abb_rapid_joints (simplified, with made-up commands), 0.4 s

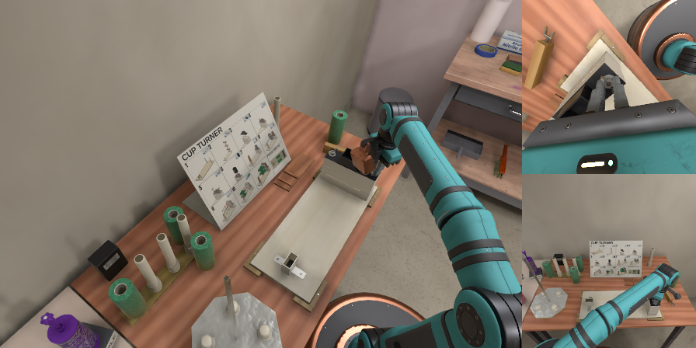R joints 70 -12 107 0 85 -110, 226 -439 155, 0 0 -100, -65 76 0, 15. Base. Camera 383 360 948, 19 -63 -76, -95 -31 2
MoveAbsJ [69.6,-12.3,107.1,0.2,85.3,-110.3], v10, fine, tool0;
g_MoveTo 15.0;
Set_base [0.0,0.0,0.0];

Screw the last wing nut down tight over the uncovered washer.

MoveAbsJ [69.7,-12.3,107.1,0.2,85.2,-48.6], v10, fine, tool0;
g_MoveTo 0.4;
